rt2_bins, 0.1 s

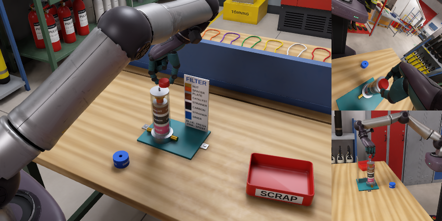R 605 91 233, -1 0 -100, -66 75 0, 14, tips 15 27 124, 15 66 125, 6 45 63, -10 42 56, -22 42 51. Base. Camera -23 -532 762, 58 57 -59, 68 -73 -5

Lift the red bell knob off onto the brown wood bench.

0 131 112 124 128 128 95 254 128 128 128 128 128 128 128 128 128 128 128 128 128 128 128 128 128 128
